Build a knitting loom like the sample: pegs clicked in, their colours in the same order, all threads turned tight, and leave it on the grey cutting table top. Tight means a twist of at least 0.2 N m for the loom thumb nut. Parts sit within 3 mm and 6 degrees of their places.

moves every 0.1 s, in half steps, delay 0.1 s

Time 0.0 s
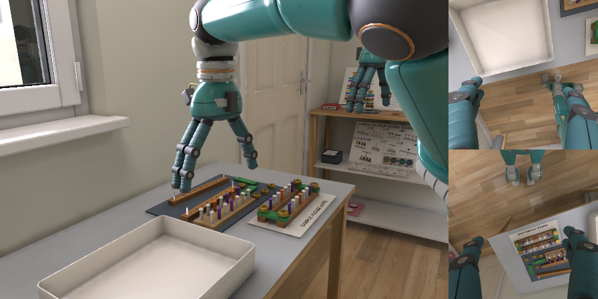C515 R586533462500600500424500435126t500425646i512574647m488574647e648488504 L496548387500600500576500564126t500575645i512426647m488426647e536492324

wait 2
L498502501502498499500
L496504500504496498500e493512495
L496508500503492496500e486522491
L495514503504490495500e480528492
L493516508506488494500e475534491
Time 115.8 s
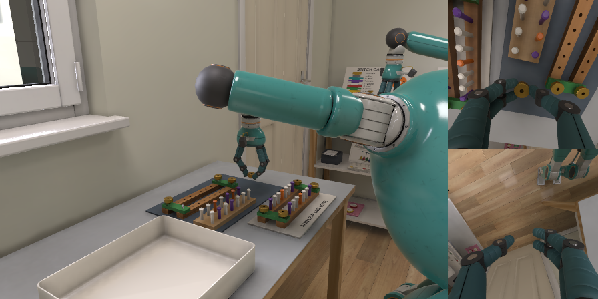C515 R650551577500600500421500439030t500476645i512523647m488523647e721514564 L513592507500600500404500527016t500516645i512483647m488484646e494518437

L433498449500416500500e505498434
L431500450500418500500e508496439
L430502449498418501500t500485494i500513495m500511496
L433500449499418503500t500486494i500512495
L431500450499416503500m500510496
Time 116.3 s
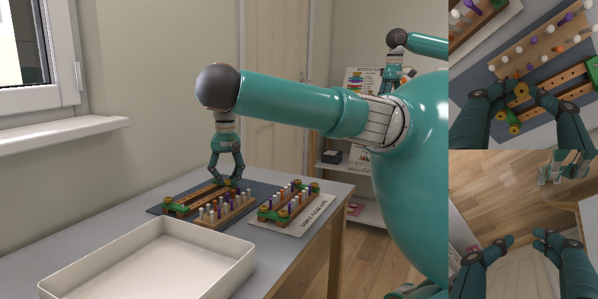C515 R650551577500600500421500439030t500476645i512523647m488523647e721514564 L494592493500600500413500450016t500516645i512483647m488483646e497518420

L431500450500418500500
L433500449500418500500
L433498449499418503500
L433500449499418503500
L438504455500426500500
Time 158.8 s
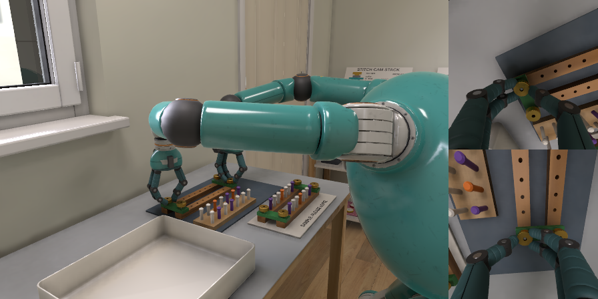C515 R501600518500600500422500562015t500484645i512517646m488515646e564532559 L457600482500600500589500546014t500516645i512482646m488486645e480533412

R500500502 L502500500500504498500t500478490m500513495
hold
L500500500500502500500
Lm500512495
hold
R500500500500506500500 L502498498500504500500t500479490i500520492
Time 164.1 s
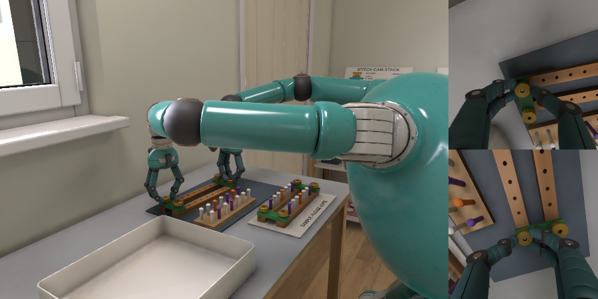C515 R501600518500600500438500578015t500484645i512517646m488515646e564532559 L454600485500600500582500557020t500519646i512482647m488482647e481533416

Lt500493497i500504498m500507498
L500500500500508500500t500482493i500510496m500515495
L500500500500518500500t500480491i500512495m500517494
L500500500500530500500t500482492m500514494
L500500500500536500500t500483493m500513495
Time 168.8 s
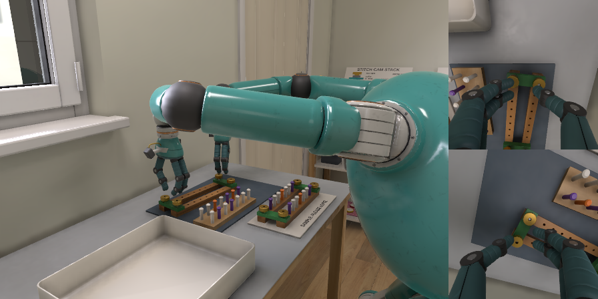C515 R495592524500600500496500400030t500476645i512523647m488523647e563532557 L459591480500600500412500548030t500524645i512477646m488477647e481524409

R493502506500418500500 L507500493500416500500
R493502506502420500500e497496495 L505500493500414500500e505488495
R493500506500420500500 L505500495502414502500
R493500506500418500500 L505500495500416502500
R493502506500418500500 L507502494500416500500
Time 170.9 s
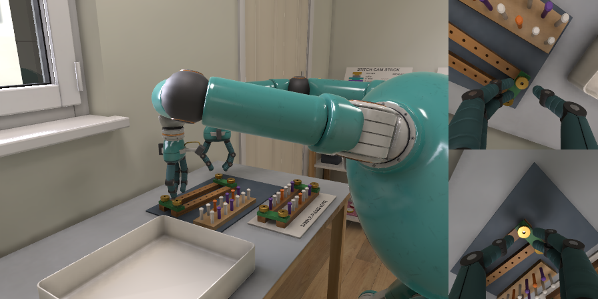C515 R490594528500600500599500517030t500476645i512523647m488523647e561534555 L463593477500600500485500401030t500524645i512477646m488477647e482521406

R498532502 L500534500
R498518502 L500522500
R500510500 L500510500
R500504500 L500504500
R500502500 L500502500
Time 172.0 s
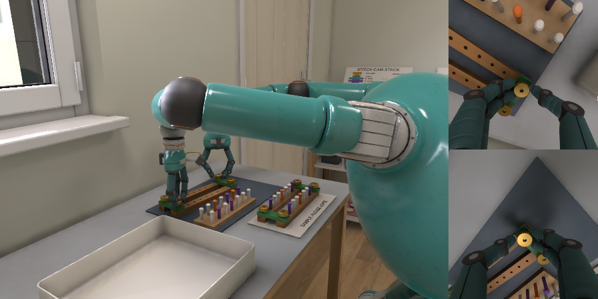C515 R490599528500600500598500518022t500480645i512519647m488519647e561537555 L463599477500600500485500401023t500520645i512480646m488481647e482523406

Rt500504500i500495500m500499500 L500500500500498500500t500496500i500504500m500501499
R500500500t500499500i500499500m500499500 L500500500500500500500t500498500i500504500
R500500500500510500500t500508497i500493497m500492497 L500500500500510500500t500496498i500503499m500505498
R500500500500526500500t500516493i500488495m500485494 L500500500500526500500t500486494i500510496m500514496
R500500500500558500500t500517493i500488495 L500500500500558498500t500481491i500514494m500517494
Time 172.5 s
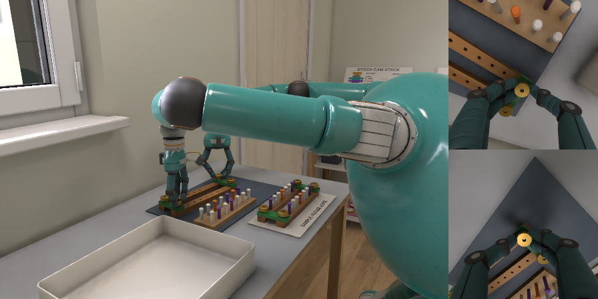C515 R490599528500600500600500509017t500483645i512516646m488517646e561537555 L463599477500600500476500403018t500518645i512483646m488483646e482523406

R500500500500588500500i500488496m500486495e502494500 L500500500500588498500t500482493i500513495m500515495
R500500502500602500500i500489496 L498498500500602500500t500483493
R500500502500604500500t500515494 L498498500500602500500t500482492m500515494
R500500500502604500500t500517492i500487495m500485494 L500500502498604500500t500480491i500515495m500517494
R500500500502604500500t500519492i500486495m500483494e502492500 L500500502498604500500i500515494m500518493e499500504
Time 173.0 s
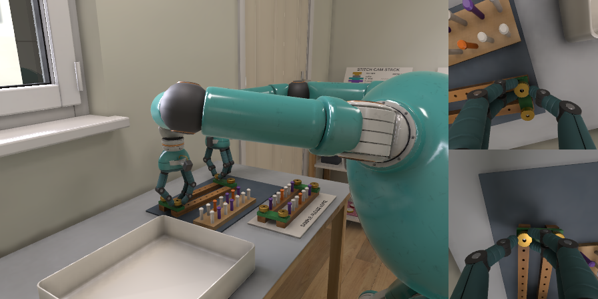C515 R490599528500600500567500426016t500483645i512515646m488517646e561537555 L463599477500600500408500460016t500517645i512484646m488484646e481525406

R500500500500604502500t500514494i500489496m500487495 L500500502500604498500t500479490i500516494
R502500502500604502500t500515494m500486495 L500500502500604498500t500478489i500516493
R502500502500606500500t500517492i500487495m500484494 L500500500500604500500t500479490
R500500502500606500500t500516494i500488496m500485495e500496500 L500500500500604500500m500517493
R500500500500604500500t500517493i500487495m500484494 L500500500500604500500
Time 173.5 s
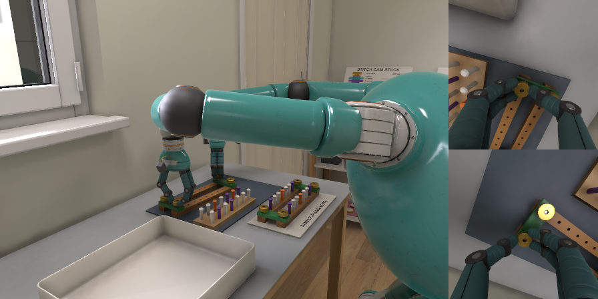C515 R491599528500600500475500403016t500484644i512515646m488517646e561536555 L463599477500600500416500554015t500517644i512484646m488485646e481527406

R502500500500604502500t500519491i500485494m500483493 L500500502500604500500e500498500
R502500500500604500500t500517492i500486494 L502500500498604500500
R502500500500604500500t500513494i500489496m500486495e500494500 L502498500498604500500
R502500500502604500500t500515493i500487495m500485494 L500500500500604498500
R502500500502606500500t500517492i500486494m500483493 L500500500500604498500
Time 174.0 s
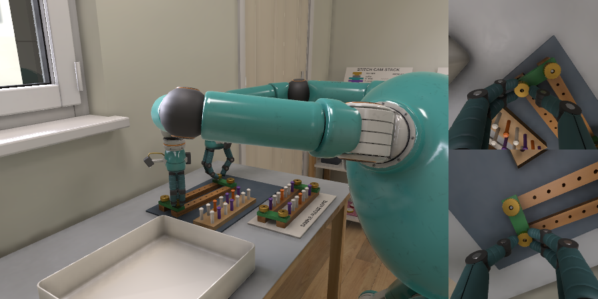C515 R491599528500600500405500468016t500484644i512515646m488517647e561536555 L464599477500600500499500600015t500517644i512484646m488485646e481528406

R500500500500604500500t500518492i500485494m500482493 L502500498500604500500
R500500502500604502500e498496500 L502500498500604500500
R500500500500606502500 L500500498500604500500
R502500502500606500500 L500500498500604498500e500500500
R502500502500604500500 L500500498498604498500
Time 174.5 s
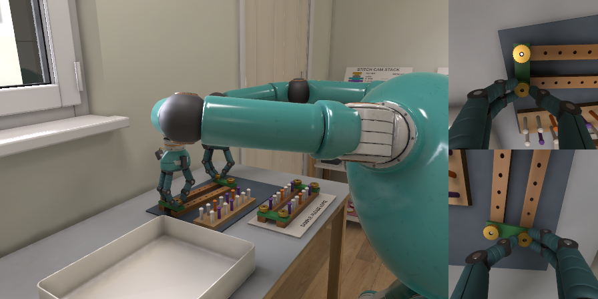C515 R491599528500600500421500562015t500484644i512515646m488517646e561535555 L464599477500600500583500556015t500517644i512484646m488485646e481529406

R500500500502604500500e497494496 L500500498500604500500
R500500500502604500500 L501500496500602500500
R500500500500604500500 L499500496500602500500
R498500502500602502500e500494500 L500500498500604498500e502498498
R498500502500604502500t500516493i500488495m500485494 L500500498500606498500
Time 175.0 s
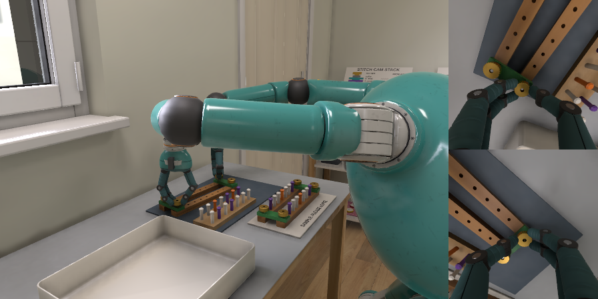C515 R490599528500600500508500600015t500483645i512515646m488517646e561534554 L464599477500600500592500461015t500517644i512484646m488485646e481530405

R498500500500606500500t500517492i500487495m500484494 L500500498500604500500
R500500500500602500500t500518492 L500500498498600500500
R500500500500576500500e498494498 L500500498498576500500
R500500500500550500500t500516493i500488495m500485494 L500500500500552498500
R500500500502526500500t500512495i500491497m500488496 L500500500500526498500
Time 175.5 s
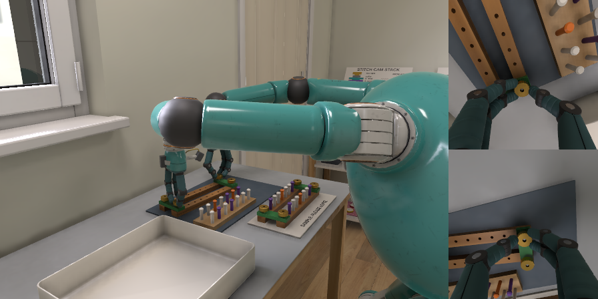C515 R490599528500600500577500564015t500483645i512515646m488517646e560534554 L464599476500600500538500407015t500517644i512484646m488485646e481531405

L500500500500508500500
hold
Rt500513495
Rt500510497i500493498m500491497 Lt500484494i500512496m500512496
Rt500503499i500498499m500497499 Lt500495498i500504499m500504499
Rt500499500i500501500m500501500 L500498500t500501500i500499500m500499500
Rt500498500i500502500m500502500 L500498500500498500500t500502500i500498500m500498500
R500498500500492500500t500497500i500503500m500503500 L500498500500490500500t500503500i500497500m500497500
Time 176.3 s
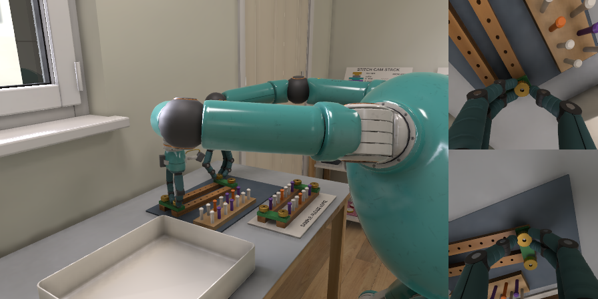C515 R490599528501600500579499562019t500482645i512517647m488518647e560533554 L464599477500600500535500406019t500519645i512482646m488484647e481531404

R500498500498454500500t500496500i500504500m500504500 L500498500500454500500t500503500i500497500m500497500e500494502
R500498498498414500500 L500498500500416500500i500497500
R502500500500396500500i500503500 L500500502500398500500m500497500
R502500500500392500500t500499500i500503500e500500500 L502500502500392502500t500501500m500497500e498492500
R502500500500394498500t500499500 L502500502500394502500t500502500i500499500m500497500
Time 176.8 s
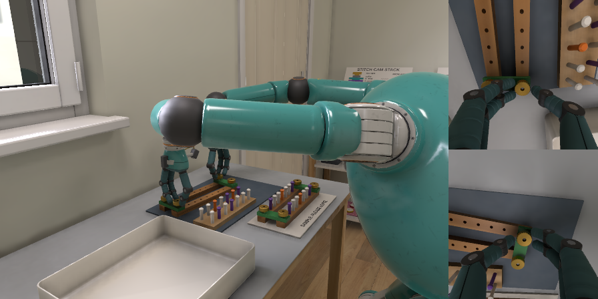C515 R490599528500600500526500597027t500477645i512521647m488522647e561534555 L464599477500600500584500446026t500522645i512478646m488480647e481530405

R502498500500394500500 L500498502500394502500
R502500500500394500500e500502502 L500500502500394500500
R500500502500392498500 L498498502502392502500
R500500500500394498500t500499500 L498500500502394502500
R500500500500392500500e500500502 L500500500500392500500e500492502
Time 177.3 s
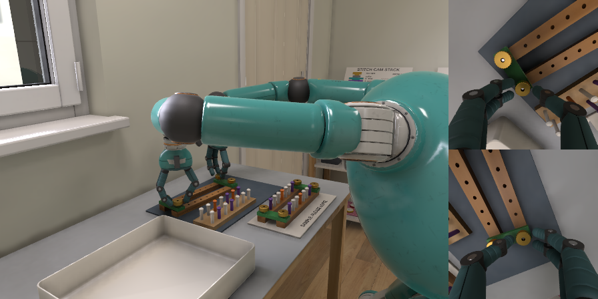C515 R491599528500600500431500573029t500477645i512523647m488523647e561535555 L464598477500600500590500543029t500524645i512478646m488477647e481529405

R500500502500394500500 L498500500500394500500
R500500502500394498500 L498500500500394502500
R500500502500392498500 L498500500500392502500
R500500500498392500500e502496502 L500500500500392500500e498492502
R500500502500392500500 L500500500500394500500
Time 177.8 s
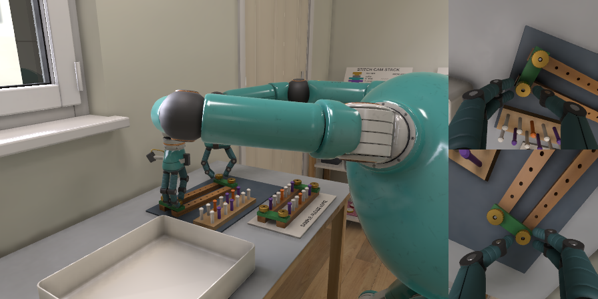C515 R491599528500600500402500479030t500476645i512523647m488523647e561535555 L463598477500600500511500599029t500524645i512478646m488477647e481528406

R500500502500394498500 L498500500500394502500
R500502500500394498500 L498502500500392502500
R498500500500392500500 L500500500500392500500e501490504
R498500500500392500500 L500500498500394500500
R498500500500394498500e497498496 L500500498500394502500
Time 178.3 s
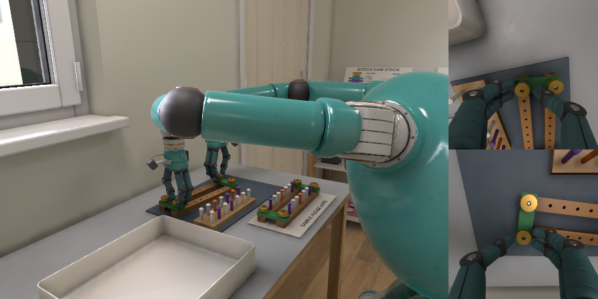C515 R491599528500600500467500406030t500476645i512523647m488523647e561537555 L463598477500600500421500561029t500524645i512478646m488477647e481526406

R498500500500394498500 L500500498500394502500
R498500500500394500500 L500502498502394500500
R500502500500394500500e500500500 L500502500502394500500e502492500
R500502498500392500500 L500502500500392502500
R498500498500392500500 L500500498500392502500
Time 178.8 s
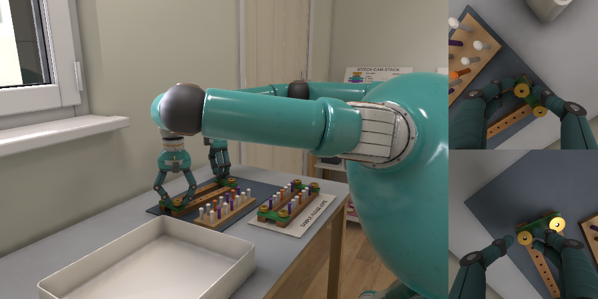C515 R490599528500600500562500421030t500476645i512523647m488523647e561537555 L463599477500600500406500466029t500524645i512478646m488477647e481525406

R500502500500392498500 L502502498500394500500
R500502500500392498500e502498500 L500500498500392500500
R500502498500398500500 L500500500500396500500
R500500498500422500500 L502500500500422500500
R500500500500446500500 L502502500500448500500e502490502
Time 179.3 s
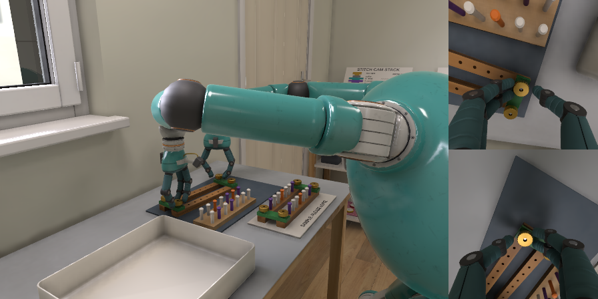C515 R490599528500600500600500507030t500476645i512523647m488523647e561538555 L463599476500600500476500403029t500524645i512478646m488477647e482524406

R500500500500472500500 L500500500500472500500
R500500500500490500500 L500500500500490500500
hold
R500500500500498500500 L500500500500498500500
hold
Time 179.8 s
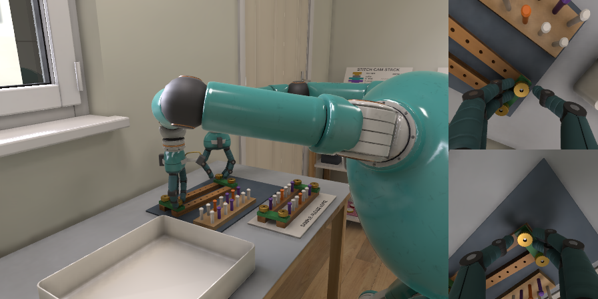C515 R490599528500600500596500526030t500476645i512523647m488523647e561538554 L464599476500600500494500400029t500524645i512478646m488477647e482523407

hold
hold
Rt500504500i500495500m500494500 Lt500496500i500504500m500505500
L500498502
Rt500504500i500495500m500494500 Li500504500m500505500
Rt500504500i500495500m500499499 L500498500500498500500t500496501i500505500m500505500
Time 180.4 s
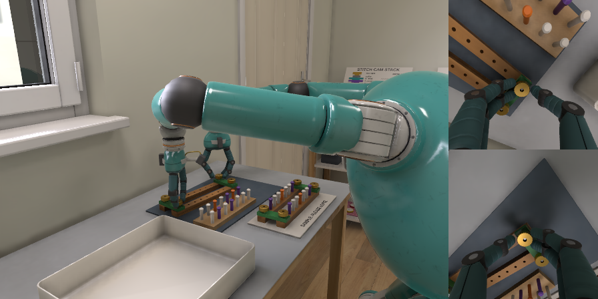C515 R490599528500600500596500527022t500479645i512519647m488519647e561538555 L464599477500600500495500400022t500520645i512481646m488482647e482522407

R500500500500498500500t500504500i500495500m500500499 Lm500504500
R500500500500500500500t500504501i500499500 L500500500500500500500t500500499i500501500m500501500
R500500500500510500500t500504498i500495498m500494498 L500502500500510500500t500490496i500508497m500509497
R500500500500526500500t500514494i500487495m500485496 L500502500500528500500t500480490i500515493m500516493
R500500502500560500500t500523488i500480491m500479492 L500500500500560500500t500477489i500518492m500518492
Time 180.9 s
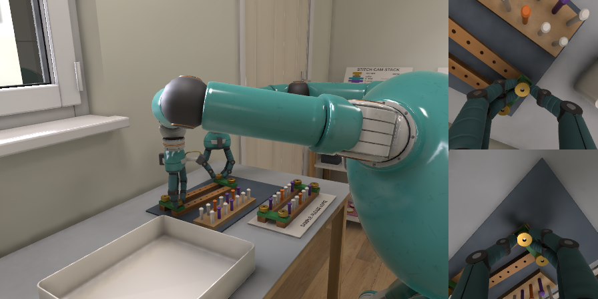C515 R490599528500600500598500518017t500482645i512516647m488517646e561538555 L463599477500600500486500401016t500518645i512483646m488485646e482523407

R500498500500590500500t500521489i500482492m500482493e500494500 L500500500500588500500i500518493m500517493
R500498500500602502500t500516493i500488495m500487495 L498498500500602500500t500484494i500513496m500512496
R500498500500606502500t500514494i500490496m500488496 L498498500500606498500
R500498502500606500500t500516493i500488495m500486495e500496500 L498500500500606498500t500482492i500515494m500514494
R500500502500606500500t500514494i500489496m500488496 L500500502500606500500t500480491i500517493m500516494
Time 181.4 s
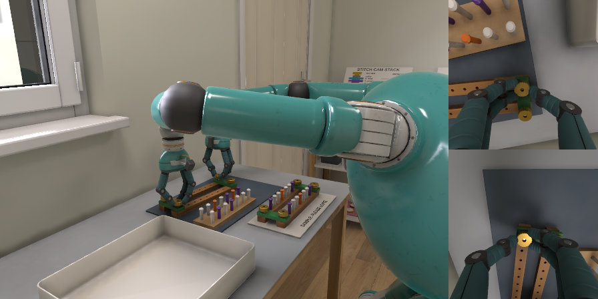C515 R490599528500600500573500432016t500483645i512515646m488516646e561537555 L463599477501600500412501452016t500517645i512483646m488485646e481525406

R500500502502606500500t500516493i500487495m500486495 L500500500500606500500t500479490i500519493m500517493e498498502
R502500502500608500500t500518491i500486494m500485494 L500500500498606500500i500518493m500516493
R502498500500608502500t500519491i500485494m500484494e500494502 L500500500498606500500t500482492i500515494m500514494
R502500502502606502500 L500500500500606500500i500516494
R500500502502606500500 L500500500500606498500t500481491m500515494
